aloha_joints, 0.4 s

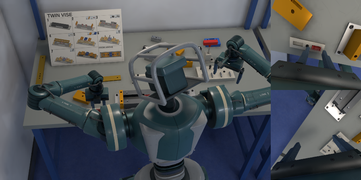R joints 124 94 -108 125 -82 105 -100, 307 -402 178, -1 0 -100, 73 68 -1, 110. L joints 105 55 -121 120 -92 70 -127, 381 232 44, 0 0 -100, -17 -99 0, 43. Torso joints 401. Base. Camera -715 307 1409, 64 -16 -75, -24 -97 -1
[1.838, 0.962, -2.115, 2.102, -1.599, 1.217, -2.209, 0.39, 2.159, 1.634, -1.884, 2.176, -1.438, 1.825, -1.752, 1.00, 0.401, 0.000, 0.000, 0.000]

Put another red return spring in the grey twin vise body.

[1.812, 0.949, -2.124, 2.094, -1.637, 1.193, -2.192, 0.39, 2.159, 1.634, -1.884, 2.177, -1.438, 1.825, -1.752, 1.00, 0.401, 0.000, 0.000, 0.000]
